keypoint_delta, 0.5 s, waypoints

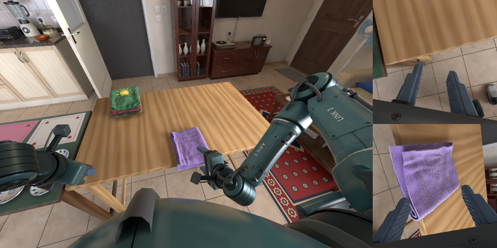R 61 475 283, -33 57 75, -16 -82 55, 75. L -309 391 196, -12 90 42, 96 22 -20, 36. Base. Head -15 45. Camera 1395, 0 71 71, 100 0 0

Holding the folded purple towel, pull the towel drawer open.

R483622488503473538513456511 L500500500 B500500500
